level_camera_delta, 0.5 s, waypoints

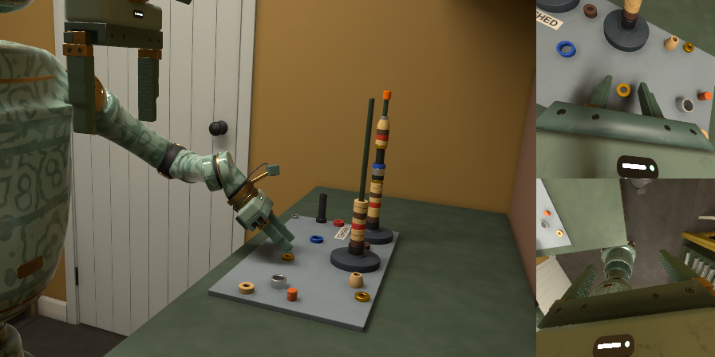R -159 68 534, 0 100 0, -28 0 -96, 110. L 62 375 987, 73 68 -9, -11 0 -99, 46. Base. Camera 428, 1 24 97, 100 -6 0

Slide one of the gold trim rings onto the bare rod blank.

R500500500 L502525499 B500500500
